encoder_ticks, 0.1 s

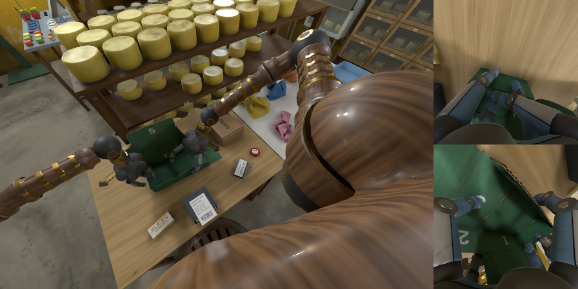R joints 52 92 -129 120 84 -26 -23, 523 -121 61, 3 51 -86, 5 86 51, 147, tips 0 -82 178, 88 0 179, 0 85 179, -89 1 178. L joints 46 72 -107 120 66 -83 -41, 532 114 75, 0 -3 -100, 48 88 -2, 0, tips 0 -31 158, 32 -5 189, -6 -41 191, -25 8 187. Torso joints 373. Base. Camera 94 -38 814, 46 -29 -84, -53 -85 0
2636,3100,575,3418,3000,1754,1785,147,0,-82,178,88,0,179,0,85,179,-89,1,178,2566,2871,832,3409,2802,1103,1580,0,0,-31,158,32,-5,189,-6,-41,191,-25,8,187,373,0,0,2048

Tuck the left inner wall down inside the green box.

2649,3082,569,3407,3030,1775,1732,153,0,-87,179,86,0,179,0,85,179,-85,0,179,2583,2870,837,3396,2841,1124,1500,0,0,-29,158,32,-5,190,2,-17,185,-36,-16,189,372,0,0,2048
